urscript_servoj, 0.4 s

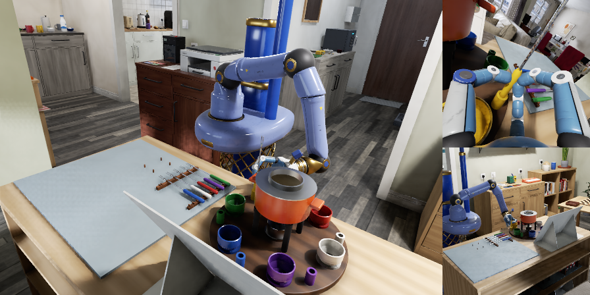R joints -79 66 0 95 -75 93 -106, 368 342 89, 90 -44 -3, -44 -90 -3, 6, tips 0 -16 132, 8 6 130, -3 5 131. Torso joints 463. Base. Camera 1001 690 531, -72 -54 -44, -62 78 6
servoj([-1.3836, 1.1599, 0.0083, 1.6613, -1.3036, 1.6307, -1.8439])
rq_move(245)
set_thumb([0.000, -0.016, 0.132])
set_index([0.008, 0.006, 0.130])
set_middle([-0.003, 0.005, 0.131])
set_torso([0.463])
set_base([0.000, 0.000, 0.0000])

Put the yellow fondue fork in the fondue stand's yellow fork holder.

servoj([-1.3840, 1.1772, 0.0086, 1.6512, -1.3037, 1.6277, -1.8370])
rq_move(255)
set_thumb([0.000, -0.003, 0.124])
set_index([-0.004, -0.003, 0.119])
set_middle([0.010, -0.006, 0.117])
set_base([0.000, 0.000, 0.0001])
